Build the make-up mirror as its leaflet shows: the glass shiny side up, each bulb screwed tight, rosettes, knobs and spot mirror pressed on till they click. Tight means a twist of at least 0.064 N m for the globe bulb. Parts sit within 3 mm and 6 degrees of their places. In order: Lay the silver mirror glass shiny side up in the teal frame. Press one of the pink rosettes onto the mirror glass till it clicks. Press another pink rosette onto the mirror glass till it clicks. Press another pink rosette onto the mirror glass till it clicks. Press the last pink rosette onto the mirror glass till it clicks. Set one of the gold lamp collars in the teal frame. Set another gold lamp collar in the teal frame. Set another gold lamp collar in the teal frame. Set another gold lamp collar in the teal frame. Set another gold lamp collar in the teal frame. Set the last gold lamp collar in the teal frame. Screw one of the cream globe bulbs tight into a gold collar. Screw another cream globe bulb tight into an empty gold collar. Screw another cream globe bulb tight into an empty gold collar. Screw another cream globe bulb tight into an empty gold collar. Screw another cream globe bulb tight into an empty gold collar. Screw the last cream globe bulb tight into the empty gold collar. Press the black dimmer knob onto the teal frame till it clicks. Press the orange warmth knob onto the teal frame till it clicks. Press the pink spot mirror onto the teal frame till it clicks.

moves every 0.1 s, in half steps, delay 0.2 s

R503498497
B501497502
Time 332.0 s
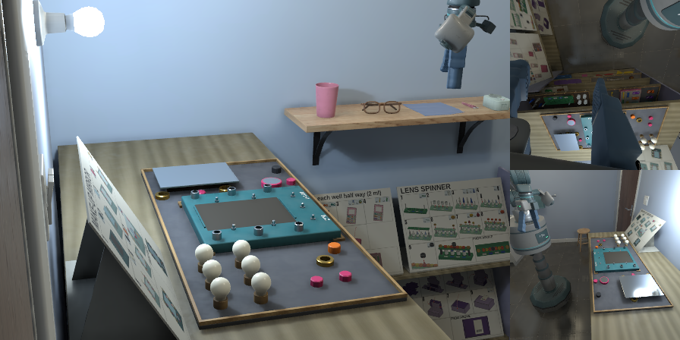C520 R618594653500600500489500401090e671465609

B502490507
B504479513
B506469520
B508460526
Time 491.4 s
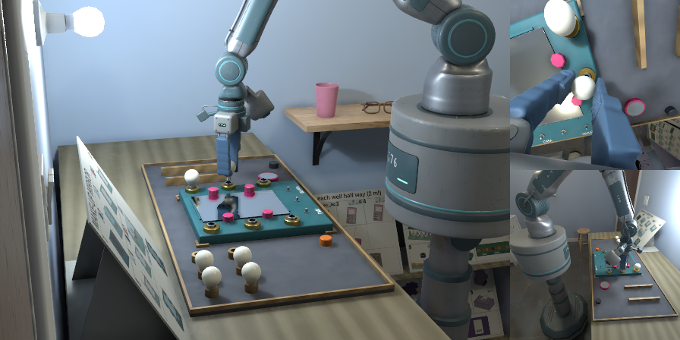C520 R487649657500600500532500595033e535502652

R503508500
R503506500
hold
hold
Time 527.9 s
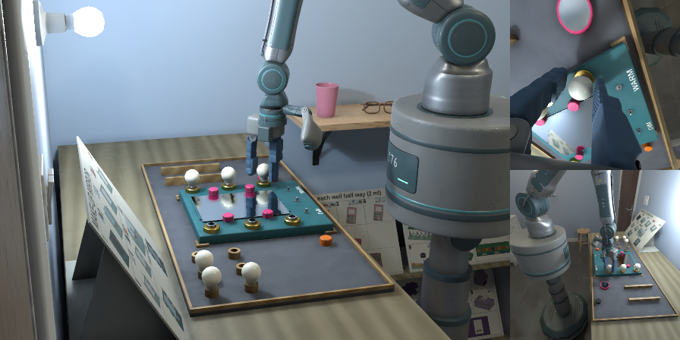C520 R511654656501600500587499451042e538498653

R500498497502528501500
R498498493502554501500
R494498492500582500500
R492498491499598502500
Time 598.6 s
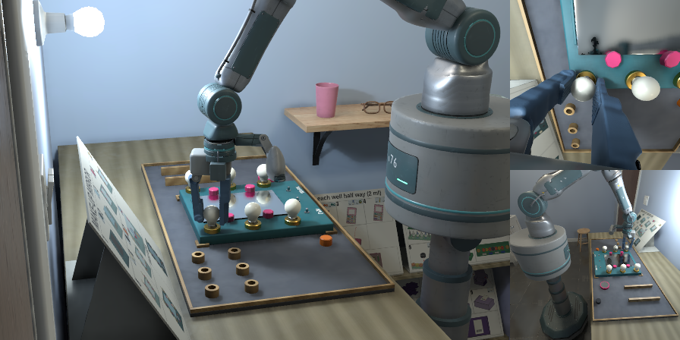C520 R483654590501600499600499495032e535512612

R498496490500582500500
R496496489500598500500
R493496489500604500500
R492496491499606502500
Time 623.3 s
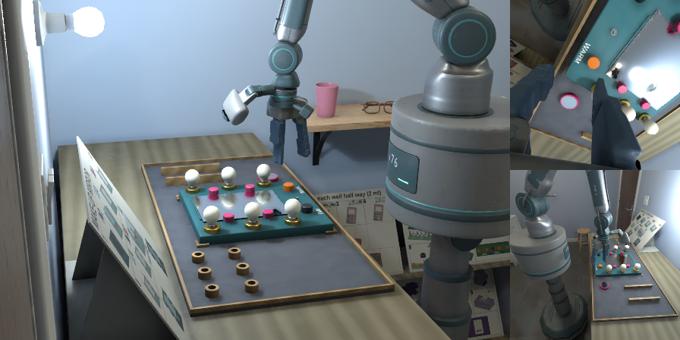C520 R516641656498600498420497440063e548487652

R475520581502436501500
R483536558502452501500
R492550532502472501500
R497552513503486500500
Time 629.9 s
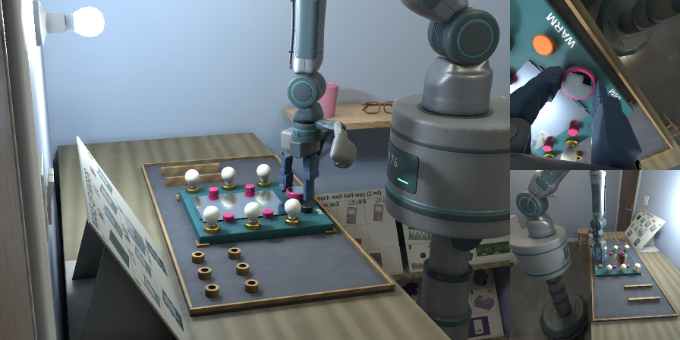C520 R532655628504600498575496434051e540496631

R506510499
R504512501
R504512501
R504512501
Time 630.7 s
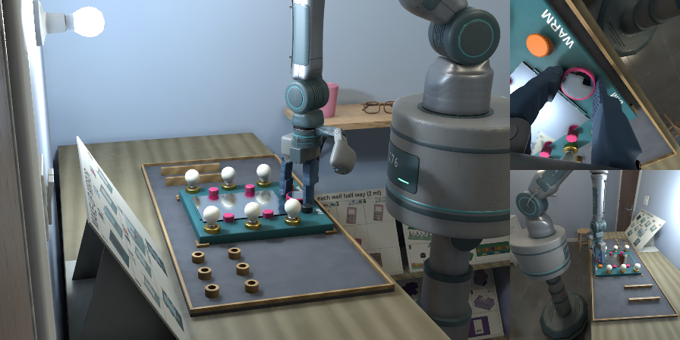C520 R532658628504600499575496434051e538499631

hold
hold
hold
hold
R504500501
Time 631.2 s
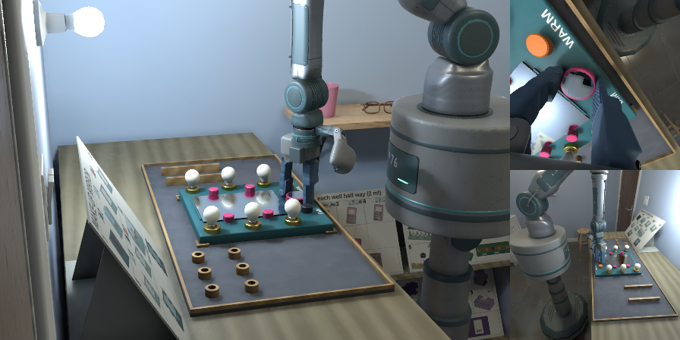C520 R532658629504600498575496435051e538499631

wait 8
R504500501500500500511
hold
hold
hold
R503498500
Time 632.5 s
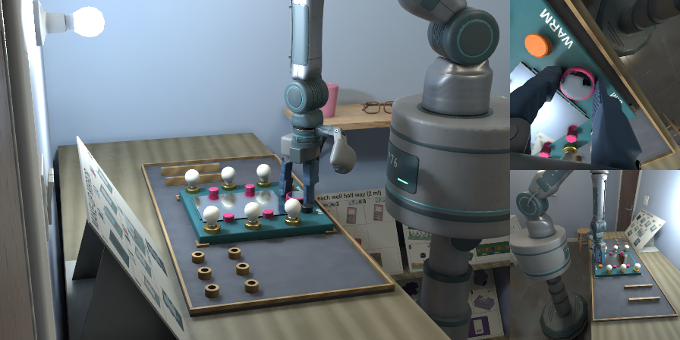C520 R532658628505600498575495435062e538499631

R506496499
R507492498
R507488498499500502500
R504478498
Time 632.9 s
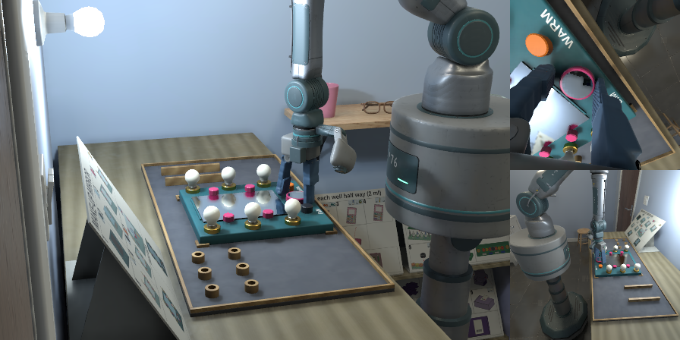C520 R532658628504600498575495434062e538499631

R506468499
R507458501
R512448502
R516438503501500498508
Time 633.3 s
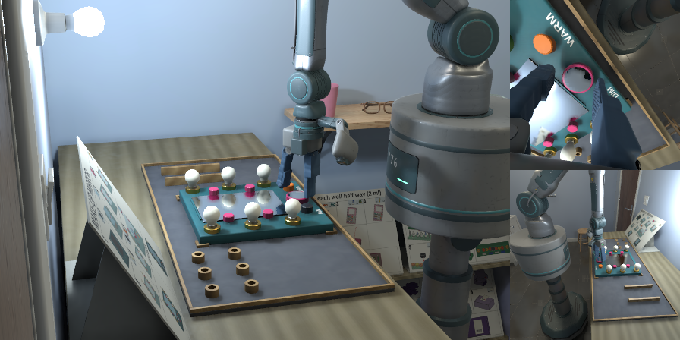C520 R533652628503600497576496435062e542494632

R527426504503502500500
R535420505503502503500
R537420505503500503500
R537418505
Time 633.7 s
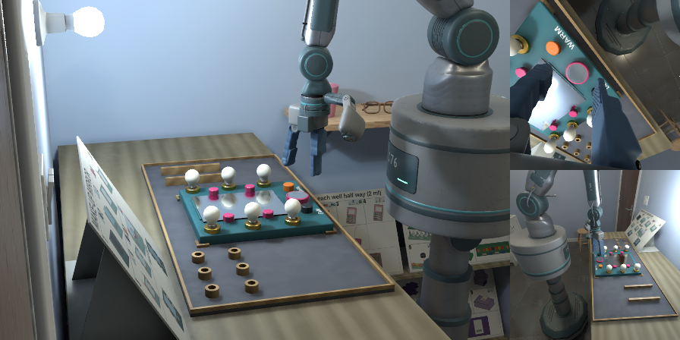C520 R536638629503600498575497434070e554482634

R536420504502500501500
R527438502502500501500
R514468501
R503490500
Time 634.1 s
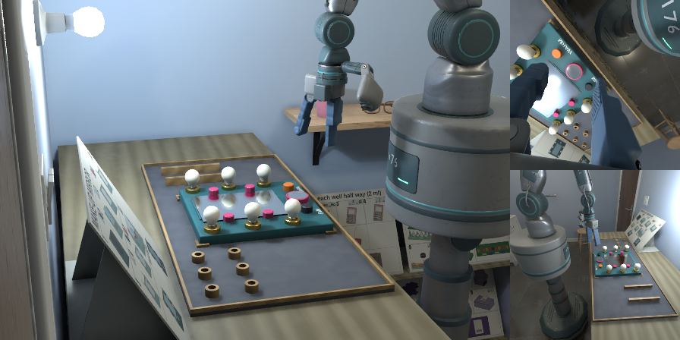C520 R544621630500600499575499434070e575469637

hold
hold
hold
hold
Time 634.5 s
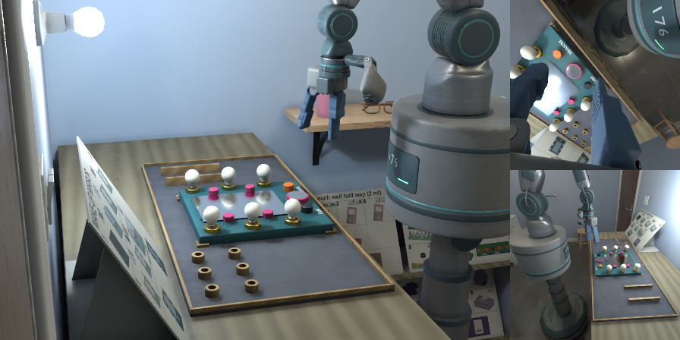C520 R544619630501600500575499434070e580467637

hold
hold
hold
hold
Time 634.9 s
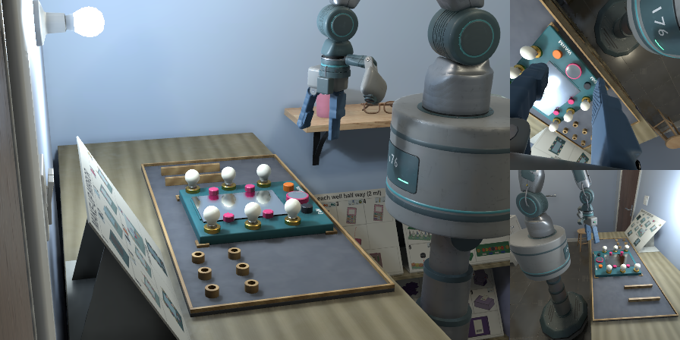C520 R545619630501600500575499434070e580466637

hold
hold
hold
hold
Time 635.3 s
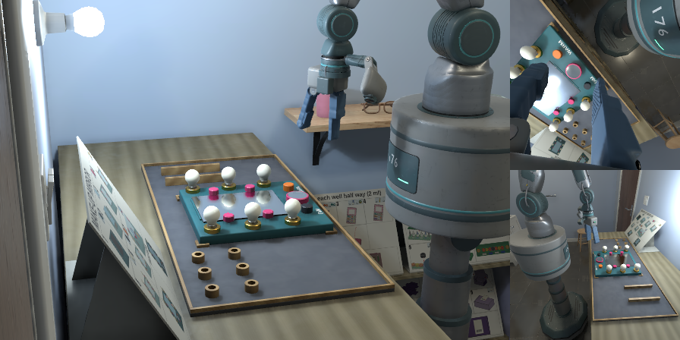C520 R545619630501600500575499434070e580466637

done
